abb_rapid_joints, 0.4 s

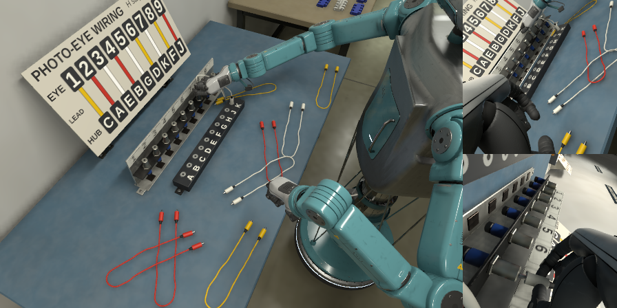R joints 58 27 -64 73 -5 -22 -6, 716 -148 130, 88 -28 -38, 35 93 12, 0, tips 14 35 105, 19 56 109, 7 45 62. L joints 13 60 9 124 82 -84 -14, 391 322 193, 0 0 -100, -70 71 0, 14, tips 17 -26 107, 17 -68 107, 6 -43 75. Torso joints 350. Base. Camera 455 705 909, 9 -59 -80, -99 -15 0
T_ROB_R: MoveAbsJ [58.1,26.7,-64.2,73.0,-4.6,-21.8,-6.3], vmax, fine, tool0;
T_ROB_R: g_MoveTo 0.3;
T_ROB_R: Set_thumb [14.3,35.3,105.4];
T_ROB_R: Set_index [19.0,56.4,108.5];
T_ROB_R: Set_middle [6.6,44.8,62.4];
T_ROB_L: MoveAbsJ [13.1,60.1,8.8,124.4,82.3,-83.9,-14.1], vmax, fine, tool0;
T_ROB_L: g_MoveTo 14.4;
T_ROB_L: Set_thumb [16.9,-26.1,106.7];
T_ROB_L: Set_index [17.4,-67.7,107.3];
T_ROB_L: Set_middle [6.5,-43.3,74.5];
Set_torso [349.8];
Set_base [0.0,0.0,0.0];

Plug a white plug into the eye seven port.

T_ROB_R: MoveAbsJ [59.2,27.3,-65.0,74.4,-3.0,-23.0,-6.8], vmax, fine, tool0;
T_ROB_R: g_MoveTo 0.0;
T_ROB_R: Set_thumb [18.3,49.2,99.5];
T_ROB_R: Set_index [21.2,41.2,99.5];
T_ROB_R: Set_middle [6.6,45.8,61.4];
T_ROB_L: MoveAbsJ [13.1,60.1,8.7,124.4,82.3,-83.9,-14.1], vmax, fine, tool0;
T_ROB_L: g_MoveTo 14.0;
T_ROB_L: Set_thumb [16.8,-25.9,106.6];
T_ROB_L: Set_index [17.3,-67.8,107.4];
T_ROB_L: Set_middle [6.1,-43.4,74.4];
Set_base [0.0,-0.1,0.0];
